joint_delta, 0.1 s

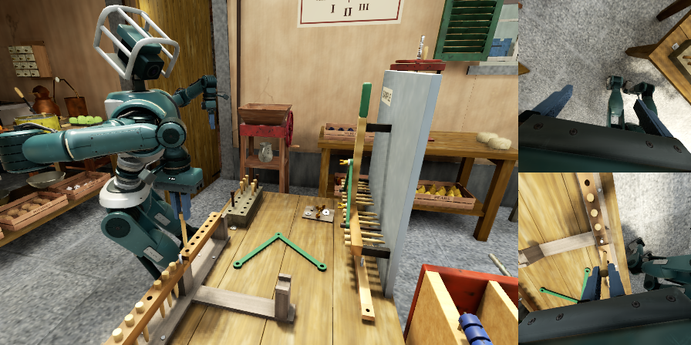R joints 85 130 -78 129 -82 94 -62, 168 -501 226, 0 0 -100, -88 47 0, 14. L joints 93 74 -67 133 110 -108 63, 298 279 294, 0 0 -100, 0 -100 0, 110. Torso joints 353. Base. Camera 223 -1120 571, 21 91 -37, 97 -23 -1

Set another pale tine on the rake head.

R499499490502494491502486 B500500500
